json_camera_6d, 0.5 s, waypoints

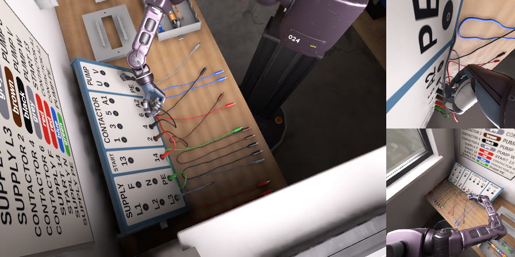R -148 -50 945, -4 99 -14, 65 13 75, 2, tips 15 29 90, 15 48 91, 5 38 52, -8 37 47, -18 36 43. Base. Camera 958, 4 -34 -94
{"arm": {"position": [-0.148, -0.050, 0.945], "rotation": [-0.756, 0.065, 0.652, 0.654, 0.132, 0.745], "gripper": 0.002, "thumb": [0.015, 0.029, 0.090], "index": [0.015, 0.048, 0.091], "middle": [0.005, 0.038, 0.052], "ring": [-0.008, 0.037, 0.047], "little": [-0.018, 0.036, 0.043]}, "base": [0.000, 0.000, 0.000]}

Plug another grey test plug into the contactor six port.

{"arm": {"position": [-0.150, -0.048, 0.950], "rotation": [-0.761, 0.073, 0.644, 0.648, 0.132, 0.750], "gripper": 0.000, "thumb": [0.019, 0.053, 0.073], "index": [0.021, 0.027, 0.073], "middle": [0.005, 0.038, 0.052], "ring": [-0.009, 0.036, 0.046], "little": [-0.019, 0.035, 0.043]}, "base": [0.000, 0.000, 0.000]}
